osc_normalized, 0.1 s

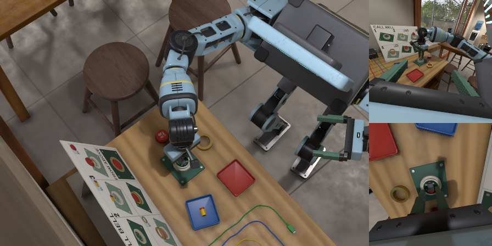R 642 -146 860, 0 0 -100, 99 -17 0, 24. L 395 165 1054, 45 -87 -20, -89 -44 -10, 110. Base. Camera 1127 283 2481, -32 -28 -90, -64 77 -1

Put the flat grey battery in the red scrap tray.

[0.001, 0.000, 0.002, -0.001, 0.004, 0.001, 0.56, 0.000, 0.000, 0.000, 0.000, 0.000, 0.000, -1.00, 0.000, 0.000, 0.000]
